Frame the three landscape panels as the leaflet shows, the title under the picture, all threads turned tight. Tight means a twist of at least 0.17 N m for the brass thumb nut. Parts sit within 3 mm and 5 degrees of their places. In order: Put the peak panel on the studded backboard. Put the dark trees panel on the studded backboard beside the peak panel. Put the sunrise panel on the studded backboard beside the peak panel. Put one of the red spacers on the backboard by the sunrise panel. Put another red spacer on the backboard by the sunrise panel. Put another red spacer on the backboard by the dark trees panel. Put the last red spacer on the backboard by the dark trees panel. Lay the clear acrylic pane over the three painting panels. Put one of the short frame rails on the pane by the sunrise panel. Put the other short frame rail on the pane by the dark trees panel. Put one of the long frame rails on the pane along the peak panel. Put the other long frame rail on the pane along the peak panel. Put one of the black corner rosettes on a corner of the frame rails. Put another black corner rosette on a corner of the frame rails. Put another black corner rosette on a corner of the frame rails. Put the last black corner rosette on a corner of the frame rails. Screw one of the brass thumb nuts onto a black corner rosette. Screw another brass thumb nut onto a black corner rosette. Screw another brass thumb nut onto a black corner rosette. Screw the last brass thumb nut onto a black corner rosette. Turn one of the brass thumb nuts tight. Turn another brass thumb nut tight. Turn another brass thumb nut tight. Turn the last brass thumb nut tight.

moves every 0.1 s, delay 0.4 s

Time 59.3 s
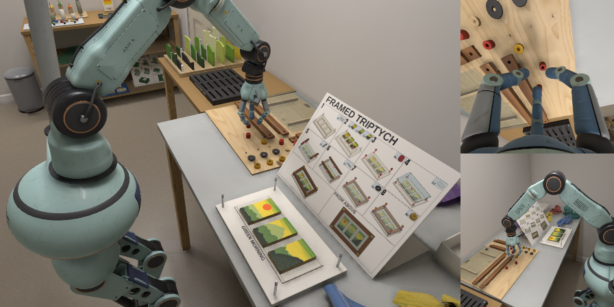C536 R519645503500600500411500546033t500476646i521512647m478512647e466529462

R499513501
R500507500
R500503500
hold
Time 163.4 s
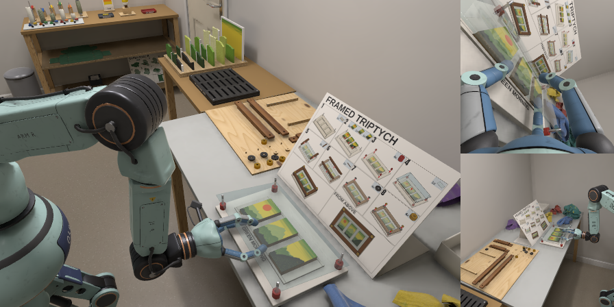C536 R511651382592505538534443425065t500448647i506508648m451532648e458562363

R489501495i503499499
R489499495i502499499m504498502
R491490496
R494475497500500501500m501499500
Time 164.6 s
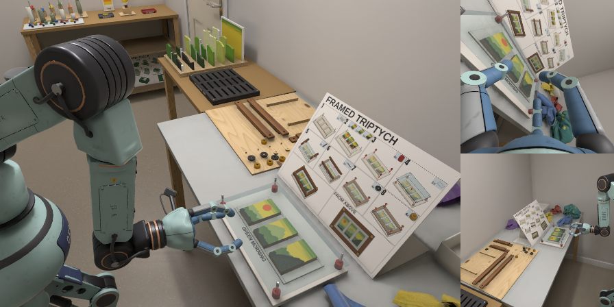C536 R498635376592511538537443427066t500448647i510506647m449530646e448542358

hold
hold
R502502501499500501500
R504504502498500503500
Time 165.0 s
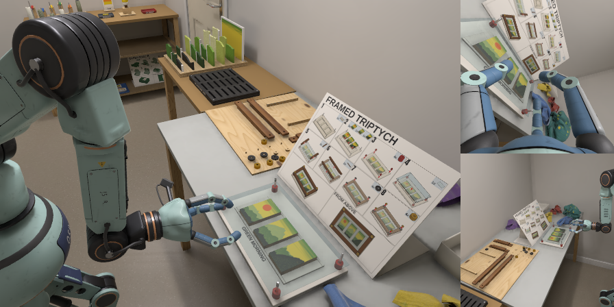C536 R497629375592511538537443427067t500448647i510506647m448530646e444536358

R506506504497500506500
R508509504496501508500
R510511504495502510500
R511512505494502513500
R510512504493503514500
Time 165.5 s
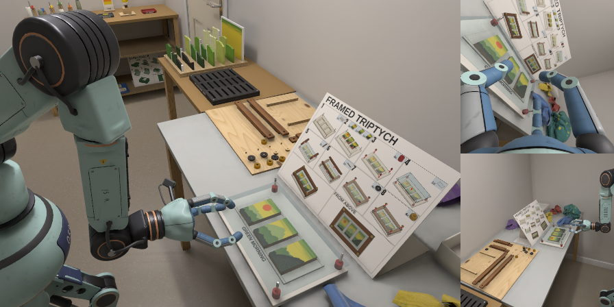C536 R498631376591514538539443428067t500448647i510506647m448530646e444536359

R509511504493505516500
R507509504493507517500
R505507504493508518500
R501504504494509519500
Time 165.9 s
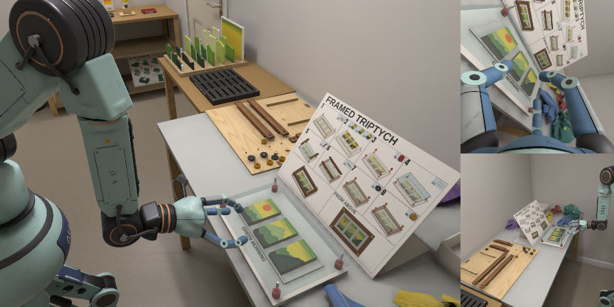C536 R503636378588532534546444431067t500448647i510506647m448530646e442531365

R496501505495510520500
R490497507496511520500
R485494509497512521500
R480490512498513521500
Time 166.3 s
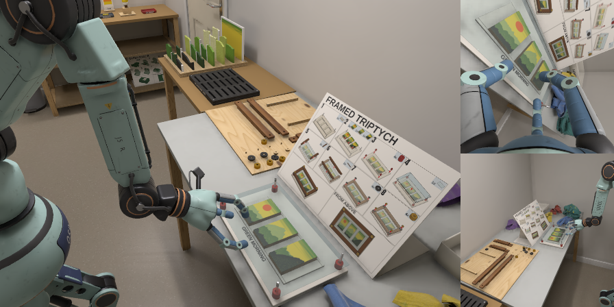C536 R505641379580556521553450431067t500448647i510506647m448530646e436523374

R475488515499513520500
R470485519500512520500
R467483521501510519500
R465482522501510519500
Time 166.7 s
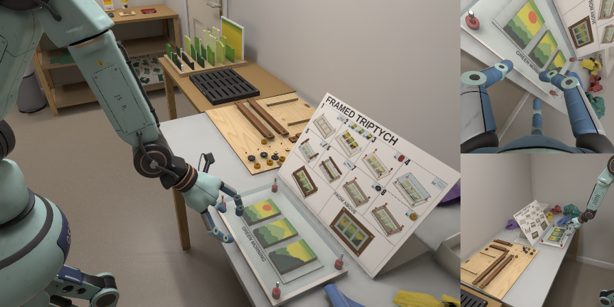C536 R500640382562579505554463424067t500448647i510506647m448530646e425513383

R464481523502509518500
R464480523503507517500
R465480521502506516500
R469482518502505514500
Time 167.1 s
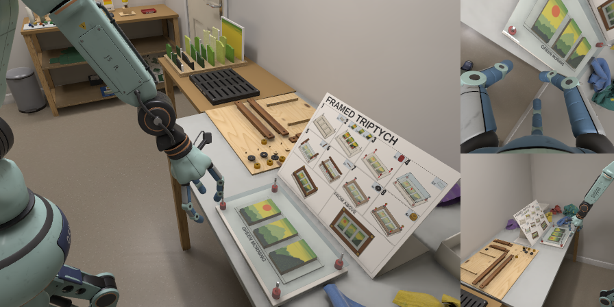C536 R485633391537593498548479415067t500448647i510506647m448530646e413506388

R473484516502504512500
R478487513502503509500
R484491508501502507500
R490495505
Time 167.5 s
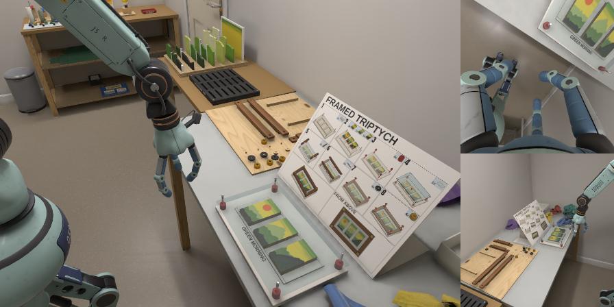C536 R469624400514599498542492410067t500448647i510506647m448530646e402501390

R497498502500500502500
hold
hold
hold
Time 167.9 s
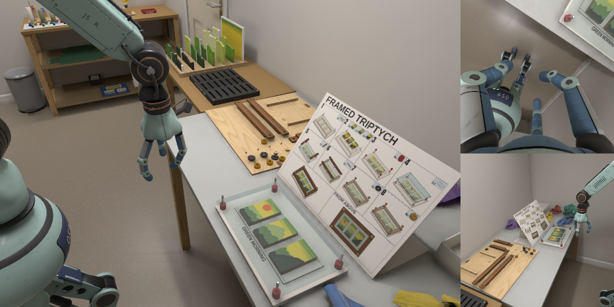C536 R460619405502600500539499408067t500448647i510506647m448530646e396499390

hold
B505501500
B514502500
B526504500
B537506500
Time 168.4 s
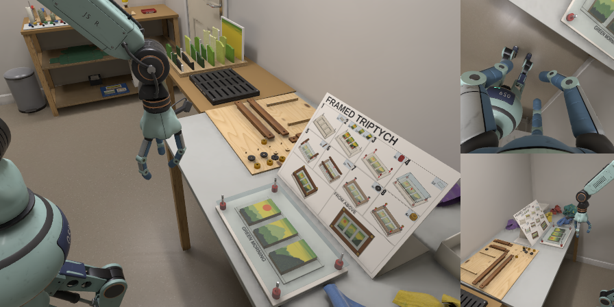C536 R460619406501600500539500408067t500448647i510506647m448530646e396499390

B547507500
B554508500
B559509500
B563510500
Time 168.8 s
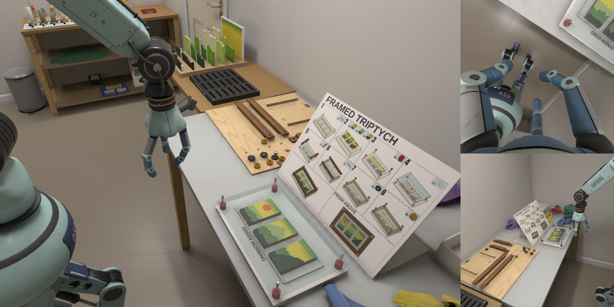C536 R464618409501600500539500408067t500448647i510506647m448530646e401499393

B564510500
B562510500
B558509500
B553508500
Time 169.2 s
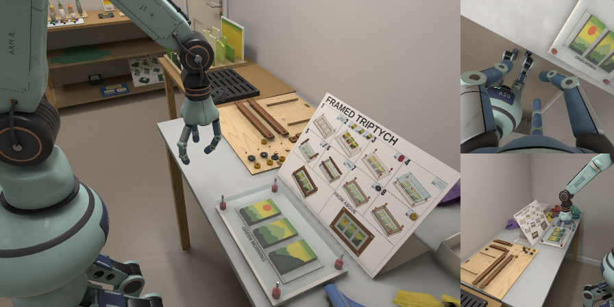C536 R484619422501600500539500408067t500448647i510506647m448530646e420499406

B546507500
B536506500
B525504500
B514502500
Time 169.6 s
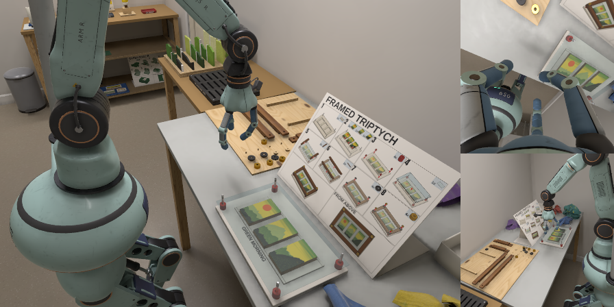C536 R507619437501600500539500408067t500448647i510506647m448530646e443499421

hold
hold
hold
hold
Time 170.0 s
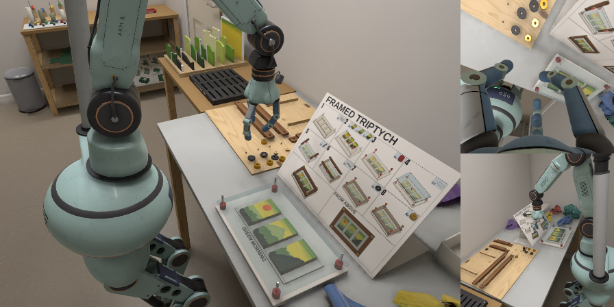C536 R521619447500600500539499408067t500448647i510506647m448530646e457499431

hold
hold
hold
R511503511t500505500i511506501m505497501
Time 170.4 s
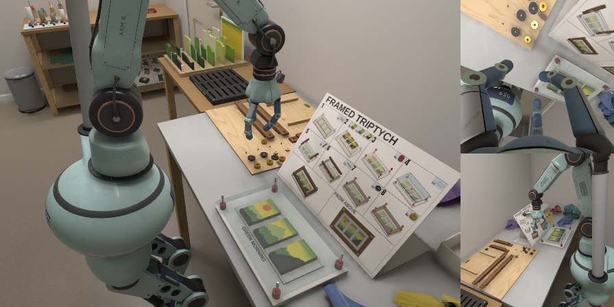C536 R521619447501600500539500408067t500448647i510506647m448530646e458499431

R522506524t500512500i520511500m511494500
R528510535t500512500m511494500
R530512541t500512500m510494500
R531514544t500505500m510494500
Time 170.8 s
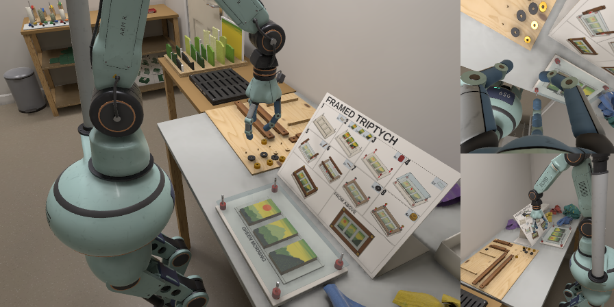C536 R522619447501600500539500408067t500448647i510506647m448530646e458499431

R531516544t500504500m510494500
R533517542t500505499i495497498m506497499
R536518539t500502500i501500500m503498500
R538520535m502499500
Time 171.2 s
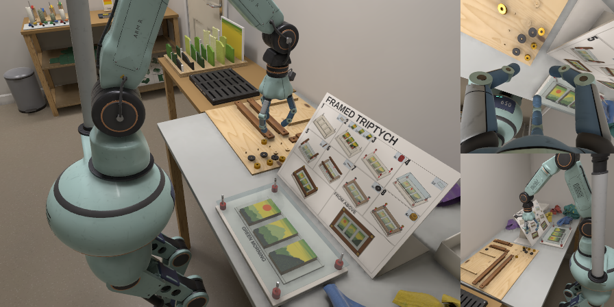C536 R533622461500600499539499408063t500461647i528516647m459523647e471505437

R541521531
R544522526t500499500
R546523519
R549525512m501500500
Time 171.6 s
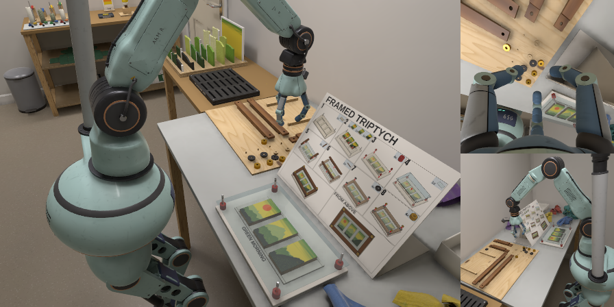C536 R548629479500600499539499408052t500466646i527516646m468518646e485516448

R548525505
R546527499501500499500
R541526495
R529523494
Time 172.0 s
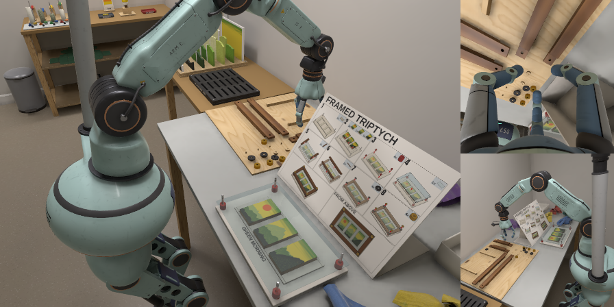C536 R567639491500600499539499408054t500465647i530517647m469518646e500534456

R517519495
R508511497
R502504499
hold
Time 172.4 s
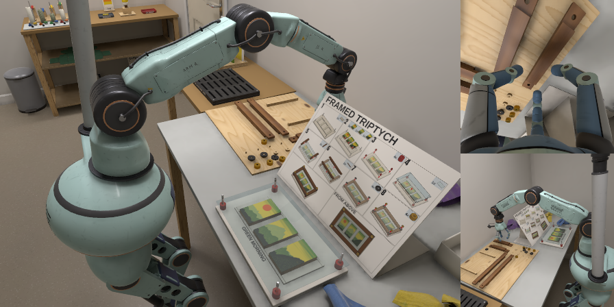C536 R586650492500600500539500408054t500465647i530517647m470518646e513557458

R500500500
hold
hold
R500505500
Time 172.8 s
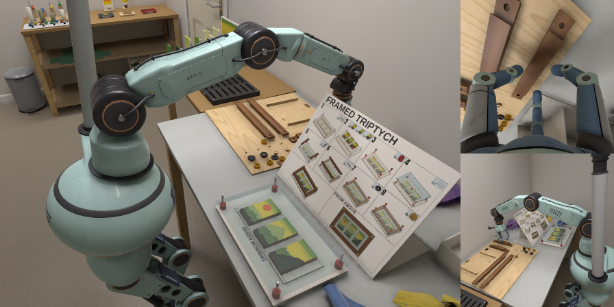C536 R591655490500600500539500408054t500465647i530517647m470518646e515565457

R501509501501500501500
R501512501
R500513500
R500509500
R500505500
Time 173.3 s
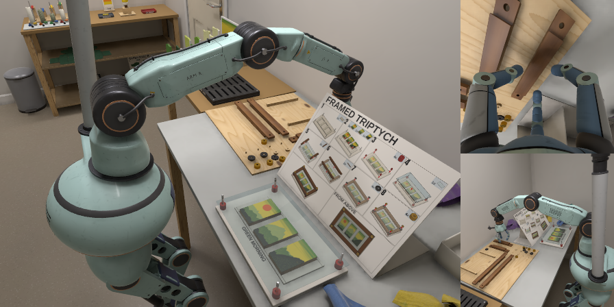C536 R591656490501600500539500408054t500465647i530517647m470518646e515565457

R500503500
hold
hold
hold
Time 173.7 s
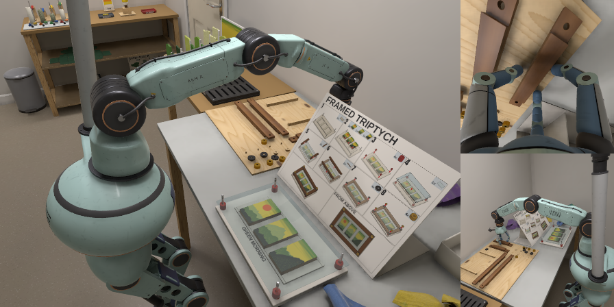C536 R591661491500600501539501408054t500465647i530517647m470518646e516569457

Rt500513500i491495500m508495501
hold
Rt500511500i491495500m508495500
Rt500509499i492495499m507495499
Rt500513498i490493498m510493498
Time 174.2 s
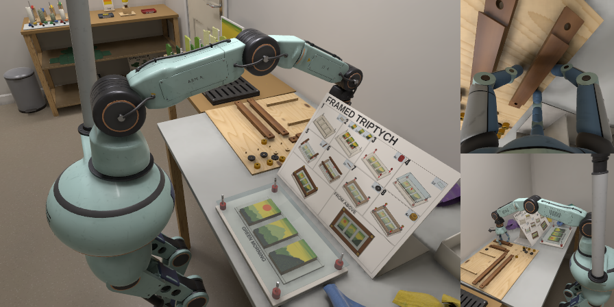C536 R591662491500600501539501408054t500465647i530517647m470518646e516569458

Rt500516496i490491497
Rt500519493i490488495
Rt500521490i492485494
Rt500519490i494483494
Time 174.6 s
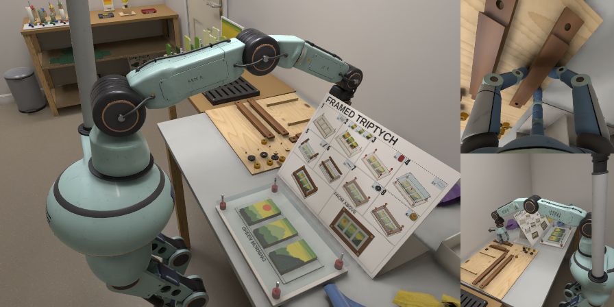C536 R591662491500600501539501408037t500475648i522515648m477515648e516569458

hold
hold
hold
R498486500
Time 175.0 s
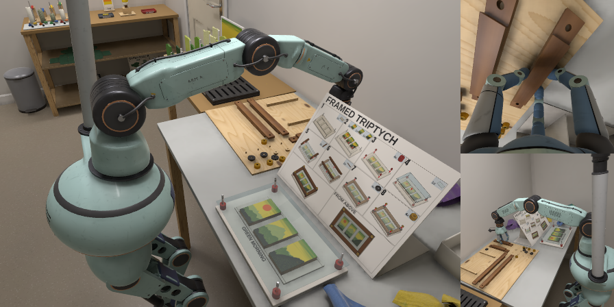C536 R591662491500600501539501408033t500477648i519515648m480516648e516569458

R494471500
R484460501
R473458501499500500500
R464461499
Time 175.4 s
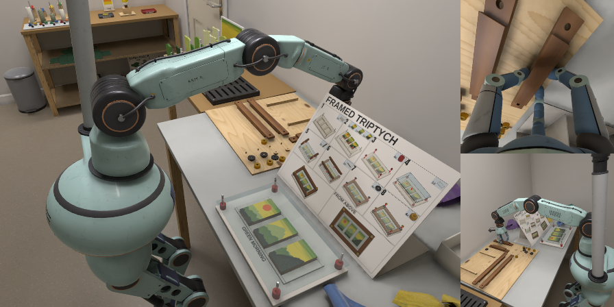C536 R591662490500600501539501408033t500477647i520515648m481516648e516569458

R459466497499500500500
R455471494
R452475491
R452480487499499501500
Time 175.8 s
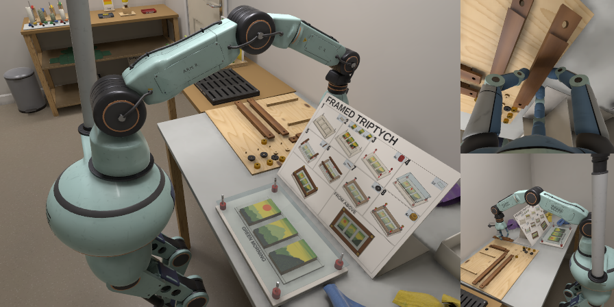C536 R584647491500600501539501408033t500477647i521514648m482517648e511552457

R452483483
R453486479
R455488475499500500500
R456491470
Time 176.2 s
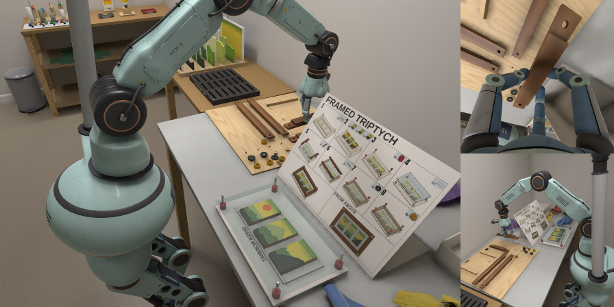C536 R565634488501600500539500408033t500477647i521514648m482517648e497529454

R458494466499500501500
R462497462
R466499459499500501500
R470502456
